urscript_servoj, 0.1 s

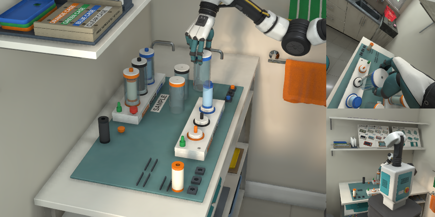R joints 44 34 82 64 -105 -47, 537 -372 1108, 0 -1 -100, 55 83 -1, 50, tips 15 13 125, 24 78 125, 6 78 125, -10 42 56, -22 42 51. Torso joints 456. Base. Camera 745 1261 1889, -4 -86 -51, -100 5 -1
servoj([0.7635, 0.6002, 1.4332, 1.1101, -1.8316, -0.8245])
rq_move(121)
set_thumb([0.015, 0.013, 0.125])
set_index([0.024, 0.078, 0.125])
set_middle([0.006, 0.078, 0.125])
set_ring([-0.010, 0.042, 0.056])
set_little([-0.022, 0.042, 0.051])
set_torso([0.456])
set_base([0.000, 0.000, 0.0000])

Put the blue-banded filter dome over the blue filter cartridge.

servoj([0.7582, 0.7171, 1.3761, 1.2288, -1.8441, -0.9217])
rq_move(161)
set_thumb([0.017, 0.042, 0.118])
set_index([0.022, 0.064, 0.122])
set_middle([0.005, 0.064, 0.121])
set_ring([-0.011, 0.043, 0.056])
set_little([-0.021, 0.041, 0.051])
set_base([0.000, 0.000, -0.0001])
